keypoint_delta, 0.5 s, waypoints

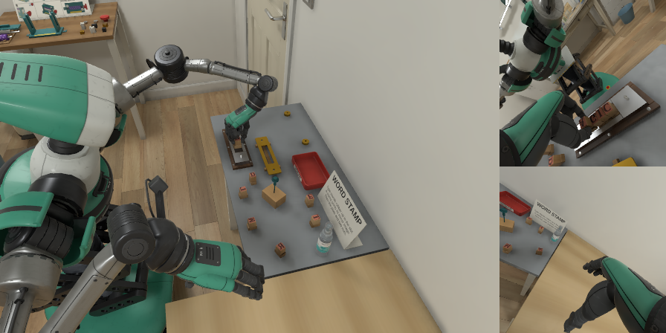R -54 539 242, 0 100 0, 100 0 10, 96, tips 15 -12 123, 21 106 124, 4 106 125, -13 107 122, -28 104 102. L -52 711 812, 1 98 -17, 97 3 24, 7, tips 15 -31 124, 15 -61 125, 7 -45 62, -10 -43 56, -22 -42 51. Camera 765, -1 72 69, 100 1 0

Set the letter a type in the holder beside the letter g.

R500500500 L500512501494500498507500501t501485495i502514495m500500500r500500500l500500500
